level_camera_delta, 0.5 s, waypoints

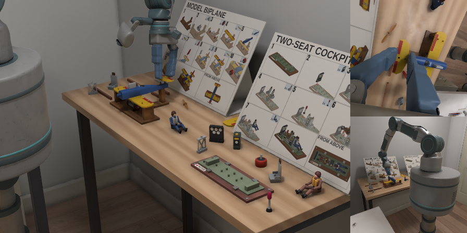R -75 621 1806, -4 96 -28, -83 -19 -52, 28. Base. Camera 726, -2 39 92, 100 4 0

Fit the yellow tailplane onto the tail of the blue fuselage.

R499501503500500500495 B501500500
